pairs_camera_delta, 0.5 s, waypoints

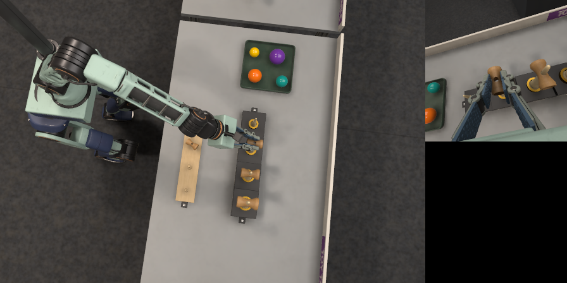R 135 3 1329, 69 21 70, -13 98 -17, 21. Base. Camera 1499, 0 -17 -98

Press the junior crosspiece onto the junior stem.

position x=+0 y=+9 z=+48 rotation rx=-0.6 ry=+0.7 rz=-0.1 grip=-21 | base forward=+0 left=+0 turn_left=+0.0
